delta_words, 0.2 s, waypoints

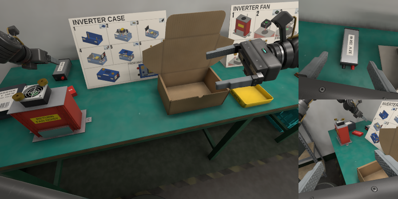R 176 234 316, -95 32 7, 5 -6 100, 110. L -457 368 540, -8 73 68, 100 2 9, 86. Base. Camera 490, 0 75 66, 100 0 0

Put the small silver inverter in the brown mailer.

R right 0 tipaway 0 L right 10 down 9 away 45 tipaway 2 ccw 4 tipright 1 B500500500
